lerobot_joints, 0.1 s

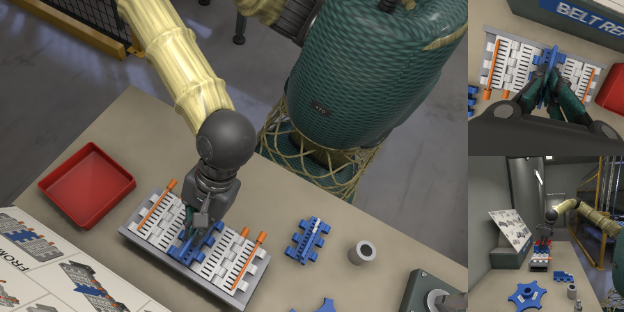R joints 129 30 68 112 103 71 68, 691 -2 116, 32 5 -95, 16 -99 0, 6. Torso joints 430. Camera 837 137 762, -42 -25 -87, -63 77 8
{"j1.pos": 129.1, "j2.pos": 30.2, "j3.pos": 68.2, "j4.pos": 111.9, "j5.pos": 103.3, "j6.pos": 70.7, "j7.pos": 67.7, "grip.pos": 5, "t1.pos": 430.4}

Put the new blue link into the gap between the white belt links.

{"j1.pos": 129.0, "j2.pos": 30.3, "j3.pos": 68.0, "j4.pos": 112.3, "j5.pos": 102.9, "j6.pos": 70.5, "j7.pos": 68.0, "grip.pos": 0, "t1.pos": 430.4}
